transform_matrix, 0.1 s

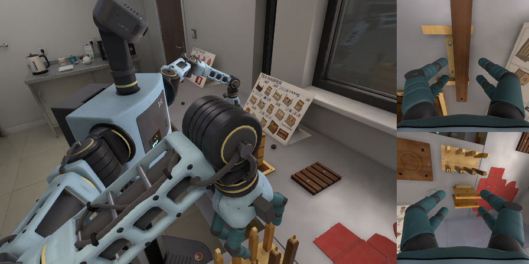R 412 -297 404, 19 15 -97, 64 73 24, 59, tips 18 -38 131, 19 38 131, -19 38 131, -19 -38 131. L 282 675 69, -1 -1 -100, 76 65 -1, 53, tips 19 35 131, 19 -35 131, -19 -36 131, -19 35 131. Base. Camera 403 -534 753, -23 81 -54, 97 22 -9
right matrix: -0.742 0.642 0.194 0.412 0.669 0.728 0.152 -0.297 -0.044 0.243 -0.969 0.404; gripper: 0.059; thumb: 0.018 -0.038 0.131; index: 0.019 0.038 0.131; middle: -0.019 0.038 0.131; ring: -0.019 -0.038 0.131
left matrix: -0.649 0.761 -0.007 0.282 0.761 0.649 -0.007 0.675 -0.001 -0.010 -1.000 0.069; gripper: 0.053; thumb: 0.019 0.035 0.131; index: 0.019 -0.035 0.131; middle: -0.019 -0.036 0.131; ring: -0.019 0.035 0.131
base: 0.000 0.000 0.000

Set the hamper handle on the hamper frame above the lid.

right matrix: -0.742 0.642 0.195 0.412 0.669 0.727 0.153 -0.298 -0.043 0.244 -0.969 0.405; thumb: 0.018 -0.037 0.131
left matrix: -0.646 0.763 -0.003 0.282 0.763 0.646 0.000 0.674 0.002 -0.002 -1.000 0.067; gripper: 0.054; index: 0.019 -0.035 0.130
